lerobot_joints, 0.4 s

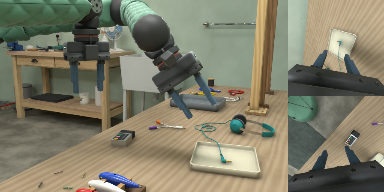R joints 91 13 -86 100 -89 94 -64, 682 167 162, 0 0 -100, 48 88 0, 56. L joints 101 40 -108 93 63 -68 167, 968 238 132, 55 17 -82, -79 -22 -57, 55. Torso joints 539. Camera 1206 -389 296, -52 83 -20, 85 53 0
{"right_j1.pos": 91.2, "right_j2.pos": 13.2, "right_j3.pos": -86.0, "right_j4.pos": 100.0, "right_j5.pos": -88.9, "right_j6.pos": 94.0, "right_j7.pos": -64.3, "right_grip.pos": 51, "left_j1.pos": 101.0, "left_j2.pos": 39.6, "left_j3.pos": -107.6, "left_j4.pos": 92.5, "left_j5.pos": 62.6, "left_j6.pos": -68.2, "left_j7.pos": 166.9, "left_grip.pos": 50, "t1.pos": 538.8}

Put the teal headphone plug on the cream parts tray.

{"right_j1.pos": 91.2, "right_j2.pos": 13.3, "right_j3.pos": -86.0, "right_j4.pos": 100.0, "right_j5.pos": -88.9, "right_j6.pos": 94.0, "right_j7.pos": -64.3, "right_grip.pos": 51, "left_j1.pos": 101.1, "left_j2.pos": 39.6, "left_j3.pos": -107.5, "left_j4.pos": 92.7, "left_j5.pos": 62.8, "left_j6.pos": -68.5, "left_j7.pos": 166.8, "left_grip.pos": 50, "t1.pos": 538.9}
